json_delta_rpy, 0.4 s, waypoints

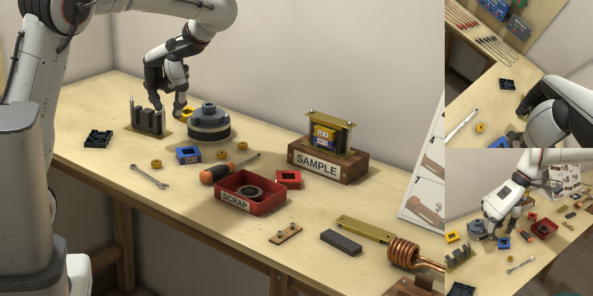R 535 -273 137, 3 -2 -100, 73 68 0, 22, tips 21 36 177, 22 97 178, 9 62 105, -14 57 93, -30 55 84. Base. Camera -1066 -262 799, 90 -8 -43, -8 -100 1

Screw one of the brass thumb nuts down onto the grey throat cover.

{"arm": {"position": {"x": -38.9, "y": 31.4, "z": -33.8}, "rotation": {"roll": 0.9, "pitch": 1.2, "yaw": 20.3}, "thumb": {"thumb_x": -0.1, "thumb_y": 0.1, "thumb_z": 0.0}, "index": {"index_x": -0.4, "index_y": -0.3, "index_z": -0.3}, "middle": {"middle_x": 0.0, "middle_y": -0.5, "middle_z": -0.4}, "ring": {"ring_x": -0.1, "ring_y": 0.2, "ring_z": -0.1}, "little": {"little_x": 0.0, "little_y": 0.4, "little_z": -0.1}}, "base": {"forward": 0.0, "left": -0.1, "turn_left": 0.0}}
